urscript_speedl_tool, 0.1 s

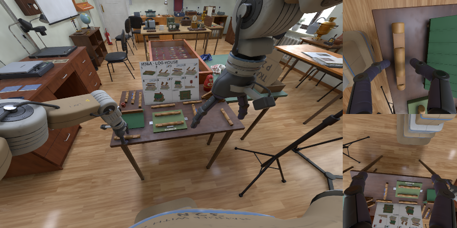R 135 252 221, 0 100 0, -98 0 -22, 126, tips 0 -74 146, 0 74 147. L -253 573 372, -2 99 17, -10 -17 98, 39, tips 0 28 146, 0 -27 146. Base. Head -13 46. Camera 592, 0 72 69, 100 0 0

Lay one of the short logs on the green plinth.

speedl(in_tool([0.000, 0.000, 0.000, 0.00, 0.00, 0.00]), a=5) # right
rq_move(0) # right
set_thumb([0.000, 0.000, 0.000]) # right
set_index([0.000, 0.000, 0.000]) # right
speedl(in_tool([0.000, 0.000, 0.000, 0.00, 0.00, 0.00]), a=5) # left
rq_move(193) # left
set_thumb([0.000, -0.024, 0.000]) # left
set_index([0.000, 0.022, 0.004]) # left
set_base([0.000, 0.000, 0.00])
set_head([0.00, 0.00])
